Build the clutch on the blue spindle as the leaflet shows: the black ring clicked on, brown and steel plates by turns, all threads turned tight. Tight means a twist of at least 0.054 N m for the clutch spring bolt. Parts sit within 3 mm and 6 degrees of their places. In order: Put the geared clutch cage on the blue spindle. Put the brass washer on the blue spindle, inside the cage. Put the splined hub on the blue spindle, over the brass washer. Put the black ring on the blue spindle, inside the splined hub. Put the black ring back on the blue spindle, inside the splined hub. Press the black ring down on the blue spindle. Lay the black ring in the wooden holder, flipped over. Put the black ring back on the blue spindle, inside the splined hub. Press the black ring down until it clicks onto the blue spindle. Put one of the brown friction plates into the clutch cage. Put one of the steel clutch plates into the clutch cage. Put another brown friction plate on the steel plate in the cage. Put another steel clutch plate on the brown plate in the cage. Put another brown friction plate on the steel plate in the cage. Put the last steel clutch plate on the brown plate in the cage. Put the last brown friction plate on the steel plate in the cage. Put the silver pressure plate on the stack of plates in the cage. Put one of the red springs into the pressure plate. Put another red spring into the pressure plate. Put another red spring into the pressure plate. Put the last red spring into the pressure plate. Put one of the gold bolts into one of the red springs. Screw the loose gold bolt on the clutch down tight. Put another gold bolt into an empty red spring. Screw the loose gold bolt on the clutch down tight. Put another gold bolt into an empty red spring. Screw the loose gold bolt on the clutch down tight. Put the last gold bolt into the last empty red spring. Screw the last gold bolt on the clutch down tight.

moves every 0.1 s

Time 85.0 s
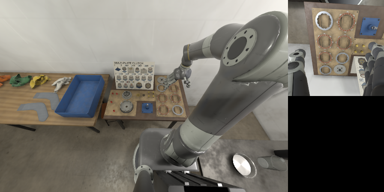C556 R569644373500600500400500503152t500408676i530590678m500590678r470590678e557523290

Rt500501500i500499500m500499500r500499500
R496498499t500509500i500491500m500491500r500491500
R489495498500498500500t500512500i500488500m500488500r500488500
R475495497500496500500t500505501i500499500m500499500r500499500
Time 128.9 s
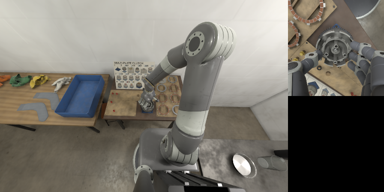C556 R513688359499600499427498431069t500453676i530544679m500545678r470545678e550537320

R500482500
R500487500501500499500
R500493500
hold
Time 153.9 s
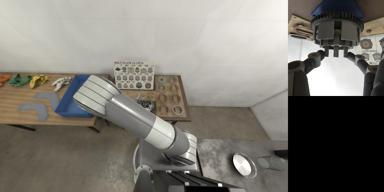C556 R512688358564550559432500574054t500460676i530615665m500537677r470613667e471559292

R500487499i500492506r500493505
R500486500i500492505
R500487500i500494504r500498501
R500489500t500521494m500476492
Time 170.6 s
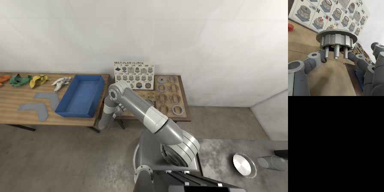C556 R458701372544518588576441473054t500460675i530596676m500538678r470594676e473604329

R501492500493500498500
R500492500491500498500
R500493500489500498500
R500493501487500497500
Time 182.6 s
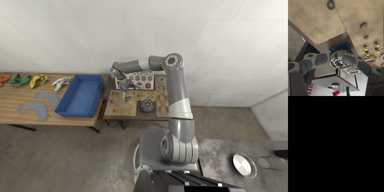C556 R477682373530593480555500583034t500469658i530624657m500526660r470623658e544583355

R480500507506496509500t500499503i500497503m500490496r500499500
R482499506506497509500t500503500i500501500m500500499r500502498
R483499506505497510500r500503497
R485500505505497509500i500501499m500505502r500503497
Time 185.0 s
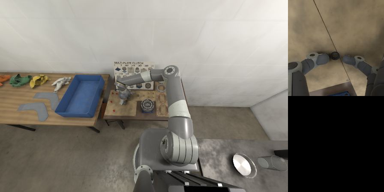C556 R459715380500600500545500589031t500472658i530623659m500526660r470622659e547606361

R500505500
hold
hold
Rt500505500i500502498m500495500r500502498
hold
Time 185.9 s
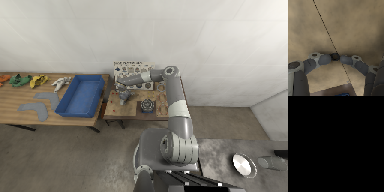C556 R459716380500600500545500589018t500477658i530622660m500519660r470621660e547607361

Rt500503500m500495500
Rt500500499m500499499
R500501500t500502498i500499500m500496497r500501499
Ri500496504r500497503
R500497500t500503499i500494505m500495498r500494505
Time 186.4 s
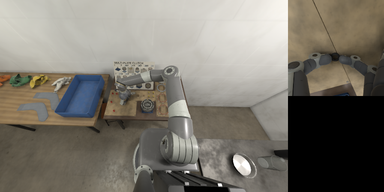C556 R459716380500600500545499589016t500477658i530619662m500517659r470620661e547607361

R501490499i500494505r500493505e504498500
R506478498499499500500i500494505r500494505
R514464495499497500500r500496503
R525454491500494501500i500497502r500495503
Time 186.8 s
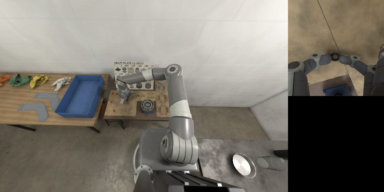C556 R462707378500600500543500590016t500478658i530613667m500517660r470613667e552602360

R538451487500492500500r500497502e544463486
R548455484500490500500i500498501r500498501e550465481
R553463481499487500500i500497502r500496502e552469477
R556474480499485499500e553474474
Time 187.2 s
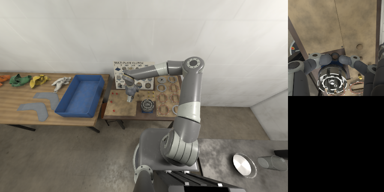C556 R481687372499600501528499596016t500478658i530610669m500517660r470608670e573585352

R558488479499485499500i500496502r500496502e551482472
R554497481499487499500i500498501r500495502e546487472
R549500482499489499500i500498501r500495502e540490472
R539501486499491499500i500496502r500496502
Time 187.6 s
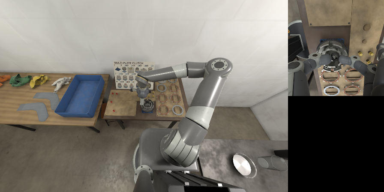C556 R505684363500600501508499600016t500478658i530606671m500517660r470601673e594579339

R528502490499494499500
R517506494499497500500
R507510498499499500500i500497502
R502509499
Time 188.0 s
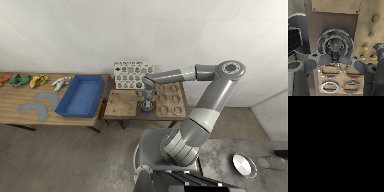C556 R513686360499600500502500600016t500478658i530602673m500517660r470600674e600578334

R499504500
hold
hold
hold
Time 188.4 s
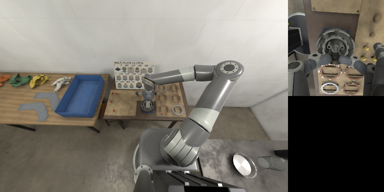C556 R513687360500600500502500600016t500478658i530601674m500517660r470600674e600578334

R500505501
R500510501
R500514500t500504498i500501499
R500515500e499511506
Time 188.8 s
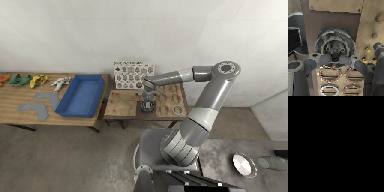C556 R513692360500600500502500600016t500478658i530601674m500517660r470600674e600580336

R500514500e499511506
R500512500i500499500e499508504
R500509500
R500506500
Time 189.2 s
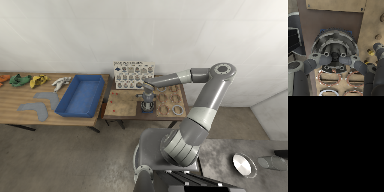C556 R513697360500600500502500600016t500478658i530600674m500517660r470600674e599584338

R500504500
hold
R500501500
hold
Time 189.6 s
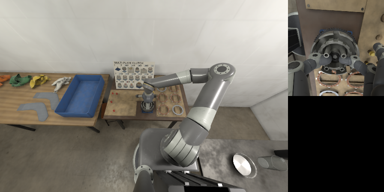C556 R513698360500600500502500600016t500478658i530600674m500517660r470600674e599585338

hold
Rt500503499m500496499
Rt500501500m500499500
Rt500499500m500501500
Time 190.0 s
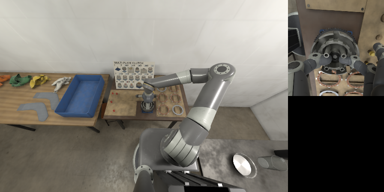C556 R513698360500600500502500600016t500478658i530600674m500517660r470600674e599585338

Rt500497500m500502500
Rt500496500m500504500
Rm500503500
hold
Rt500499500i500503498m500502500r500503498
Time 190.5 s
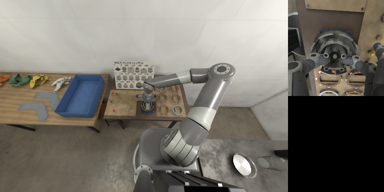C556 R513698360500600500502500600023t500474658i530600674m500520660r470600674e599585338

Rt500501500i500513492r500514492
R500498500i500518488r500519488
R500496499i500517489r500518488
R500495499t500501500i500513491r500512491
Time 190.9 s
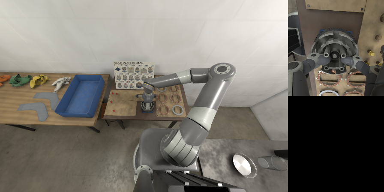C556 R513697360500600500502500600024t500475658i530616663m500522660r470617663e599584338

R500496500i500507495
R500497500i500503497r500503497
Ri500501499
Rr500502498
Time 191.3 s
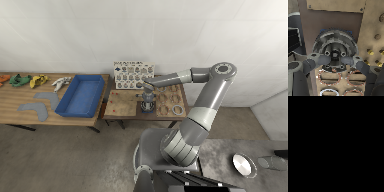C556 R513696360500600500502500600023t500475658i530623658m500522660r470622660e599583337

Ri500501499r500504496
Rt500504500i500501499m500496500r500504496
Rt500505500m500495500r500503497
Rm500495500
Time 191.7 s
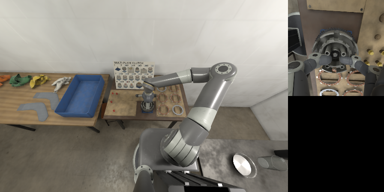C556 R513696360500600500502500600017t500479658i530625657m500518660r470621660e599583337

Rt500504500
Rt500502499i500498502m500494497r500503498
Rt500507496i500493506m500486493r500499501
Rt500511494m500482490r500495504
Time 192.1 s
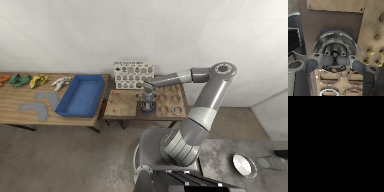C556 R513696360500600500502500600002t500483656i530621660m500509656r470621660e599583337

R500502500t500500501i500502498m500504503r500503497
R500503500
Rm500510505
hold
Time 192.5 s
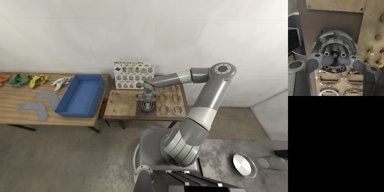C556 R513696360500600500502500600009t500483657i530624657m500515660r470624657e599584337

Rt500498501
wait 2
R500501499
R500502499t500499501
R500503499
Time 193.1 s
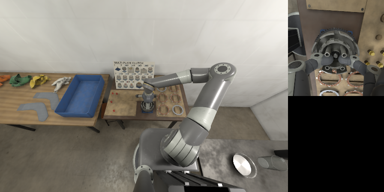C556 R513697360500600500502500600011t500481658i530624657m500516660r470625657e599584338

R500503499
R500504500
R500505500
R500505500
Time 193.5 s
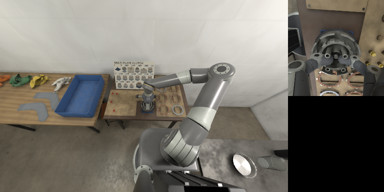C556 R513698360500600500502500600011t500481657i530624657m500516659r470625657e599585338

R500507501
R500508501
R500510501t500500501m500499501r500499501
Rt500503500i500495504m500494499r500495505
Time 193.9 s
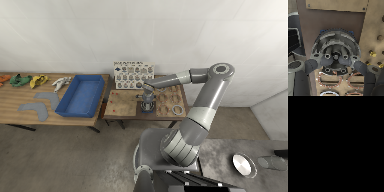C556 R513699360500600500503500600011t500482656i530624657m500516658r470624657e598585339

Rt500506498i500493506m500489496r500493506
Rt500510497i500492506m500484493r500493506
Ri500492506r500492506
Rt500508498i500492506m500487495r500492506
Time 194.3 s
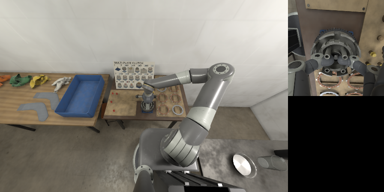C556 R513699360500600500503500600007t500483655i530615665m500514657r470615665e598585339

R500509500t500507499i500492505m500488496r500492506
R500511500t500506499i500492505m500489496r500492505
R500512500t500505499i500492505m500490497r500492505
R500513500i500492505r500494504
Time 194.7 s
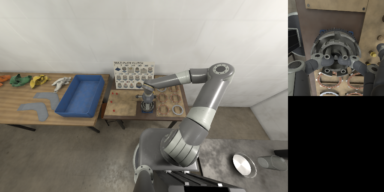C556 R513699360500600500502500600007t500483654i530605671m500514656r470606671e598585339

Rt500504500i500492505m500491498r500493504
R500513500t500505500i500491504m500490498r500495502
Rt500506500m500489497r500498501
Ri500496502r500497501
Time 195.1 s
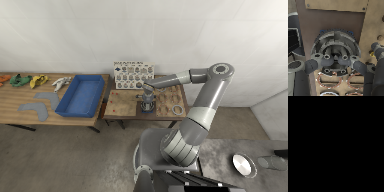C556 R513699360500600500503500600008t500483654i530595676m500514656r470601674e598585339

Rt500505500m500491498
R500514500t500502500i500501500m500497499r500499501e501510504
Rt500501500m500499500r500502499e499512505
R500515500t500500501i500501499
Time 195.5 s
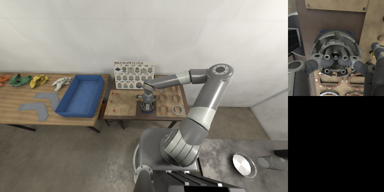C556 R513700360500600500502500600008t500483653i530596676m500514655r470600674e598586339

R500516500t500497505i500529481m500505505r500525482
R500517500t500500504i500526483m500502504r500522485
R500518500t500502503i500513492m500498502r500511493
R500519501t500504502i500493505m500495501r500492505
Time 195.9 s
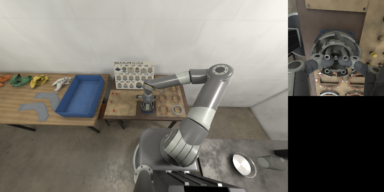C556 R513700360499600500502500600008t500484653i530618662m500515654r470618662e598587340

R500520501i500492506r500492506
Ri500492505r500492505
Rt500503502i500492505r500492505
Ri500492505r500492505
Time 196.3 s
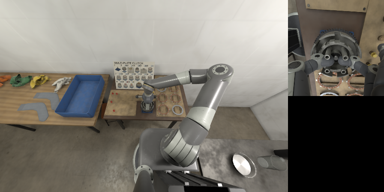C556 R513700361499600500502500600008t500484653i530607670m500515654r470607670e598587340

Ri500492505r500492505
Ri500492504r500492504
R500516501i500494503r500492504
R500512501i500495502r500494503
